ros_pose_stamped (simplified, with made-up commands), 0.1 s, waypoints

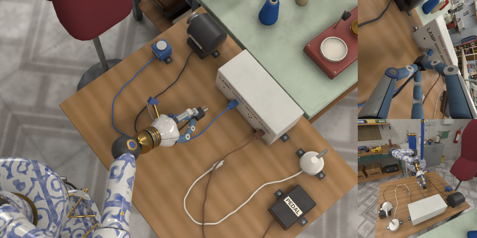R 647 39 87, 83 18 -53, 43 -80 41, 13, tips 0 -8 146, 21 13 146, -9 6 146. Base. Camera 423 -347 1397, 14 29 -95, 90 -43 0
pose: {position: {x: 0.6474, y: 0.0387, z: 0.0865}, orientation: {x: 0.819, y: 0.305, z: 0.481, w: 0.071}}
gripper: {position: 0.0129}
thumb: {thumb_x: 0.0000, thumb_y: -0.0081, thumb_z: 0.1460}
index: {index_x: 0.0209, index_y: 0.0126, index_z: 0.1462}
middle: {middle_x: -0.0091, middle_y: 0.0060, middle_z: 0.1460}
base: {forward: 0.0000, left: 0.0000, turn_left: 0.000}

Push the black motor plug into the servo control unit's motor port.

pose: {position: {x: 0.6975, y: 0.0018, z: 0.0843}, orientation: {x: 0.818, y: 0.312, z: 0.477, w: 0.075}}
gripper: {position: 0.0000}
thumb: {thumb_x: 0.0000, thumb_y: 0.0031, thumb_z: 0.1390}
index: {index_x: 0.0208, index_y: 0.0126, index_z: 0.1463}
middle: {middle_x: 0.0071, middle_y: -0.0042, middle_z: 0.1356}
base: {forward: 0.0002, left: 0.0006, turn_left: 0.000}
